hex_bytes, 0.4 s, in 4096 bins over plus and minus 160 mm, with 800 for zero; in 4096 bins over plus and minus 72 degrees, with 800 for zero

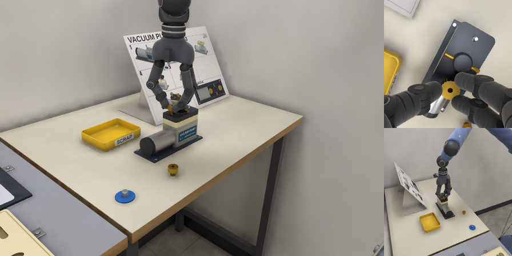R -41 314 836, 0 100 0, 96 0 -27, 13, tips 0 -19 176, 15 17 177, -15 16 177. Base. Camera 444, 2 42 91, 100 -5 0

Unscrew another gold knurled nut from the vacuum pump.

7E880F7FF7FA8012FDFF8800800800800800800800800800800800800
